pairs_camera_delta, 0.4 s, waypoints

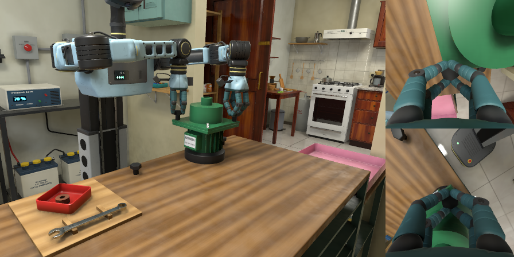R -55 -68 1009, -3 97 25, -15 -26 95, 0, tips 20 -7 129, 19 8 131, -19 8 130, -19 -6 131. L 157 -61 1011, -3 97 26, -55 -23 80, 0, tips 20 3 129, 19 -9 130, -19 -5 130, -19 9 130. Base. Camera 1253, 3 -97 -25

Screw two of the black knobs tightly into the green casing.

R: position x=+0 y=-22 z=-6 rotation rx=+0.1 ry=-13.3 rz=-3.7 grip=+9 thumb thumb_x=+0 thumb_y=-6 thumb_z=-1 index index_x=+0 index_y=+6 index_z=+0 middle middle_x=+0 middle_y=+6 middle_z=+0 ring ring_x=+0 ring_y=-6 ring_z=+0 | L: position x=+2 y=-22 z=-6 rotation rx=+0.5 ry=-13.2 rz=-3.3 grip=+39 thumb thumb_x=-1 thumb_y=+27 thumb_z=+2 index index_x=+0 index_y=-19 index_z=+1 middle middle_x=+0 middle_y=-24 middle_z=+1 ring ring_x=+0 ring_y=+19 ring_z=+1 | base forward=+0 left=+0 turn_left=+0.0
